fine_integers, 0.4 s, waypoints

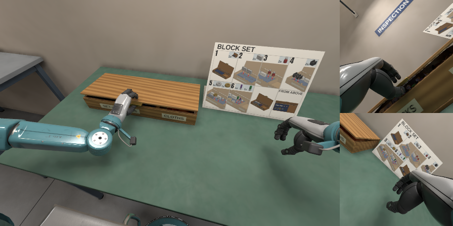R 418 -276 129, 0 0 -100, 100 0 0, 34, tips 15 22 124, 21 71 125, 4 72 125. L 524 250 104, 82 0 -58, -58 0 -82, 22, tips 15 -28 124, 21 -65 125, 4 -66 125. Base. Head 12 48. Camera 150 17 490, 66 14 -74, 21 -98 0
41772,-27555,12905,-22250,-22175,-16,3405,1525,2242,12441,2091,7108,12523,381,7185,12479,52377,25047,10399,-16468,16488,-8497,2219,1501,-2826,12419,2125,-6537,12540,412,-6553,12534,0,0,0,2111,8356

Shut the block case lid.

41769,-27546,12882,-22250,-22174,-16,3461,1534,2234,12491,2092,7212,12539,379,7213,12544,52270,25022,10110,-16501,16517,-8461,2023,1501,-3026,12419,2122,-6544,12538,415,-6539,12557,-27,-27,-2,2115,8349
